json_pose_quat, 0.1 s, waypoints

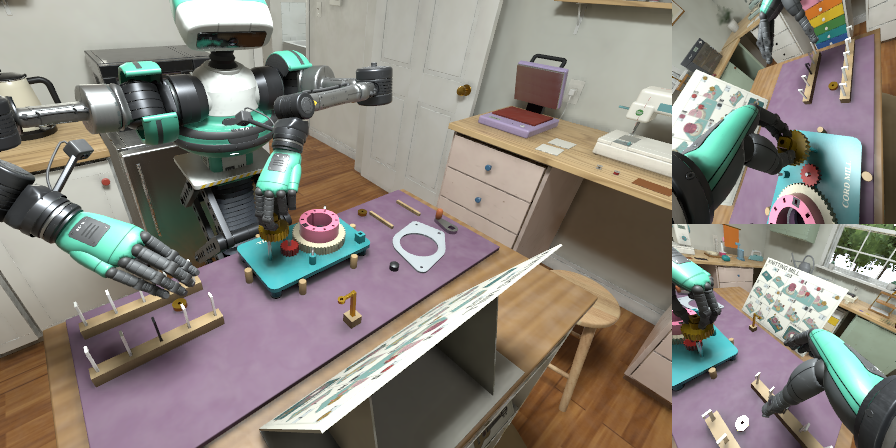R 524 -330 177, -1 46 -89, 88 42 21, 96, tips 15 -12 123, 21 104 125, 4 106 126, -13 106 122, -27 101 104. L 477 -111 159, 1 0 -100, -64 77 0, 17, tips 16 -32 124, 23 -64 126, 6 -63 125, -10 -43 56, -22 -42 51. Base. Camera 1005 -380 558, -64 52 -57, 61 79 4
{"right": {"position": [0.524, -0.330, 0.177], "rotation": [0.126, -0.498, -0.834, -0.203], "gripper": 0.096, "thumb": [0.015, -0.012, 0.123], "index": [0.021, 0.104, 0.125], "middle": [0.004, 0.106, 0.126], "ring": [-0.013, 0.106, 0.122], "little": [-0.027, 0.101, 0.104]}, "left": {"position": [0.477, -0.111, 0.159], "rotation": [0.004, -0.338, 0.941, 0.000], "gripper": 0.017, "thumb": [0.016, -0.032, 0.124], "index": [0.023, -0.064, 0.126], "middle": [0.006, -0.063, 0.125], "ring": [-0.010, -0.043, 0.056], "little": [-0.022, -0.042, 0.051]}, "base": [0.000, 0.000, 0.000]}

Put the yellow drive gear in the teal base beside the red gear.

{"right": {"position": [0.524, -0.329, 0.177], "rotation": [0.125, -0.501, -0.832, -0.201], "thumb": [0.015, -0.012, 0.124], "index": [0.021, 0.105, 0.125], "middle": [0.004, 0.105, 0.126], "little": [-0.028, 0.104, 0.102]}, "left": {"position": [0.468, -0.120, 0.147], "rotation": [0.004, -0.328, 0.945, -0.001], "gripper": 0.003, "thumb": [0.017, -0.051, 0.118], "index": [0.022, -0.054, 0.122], "middle": [0.006, -0.055, 0.121], "little": [-0.021, -0.042, 0.051]}}
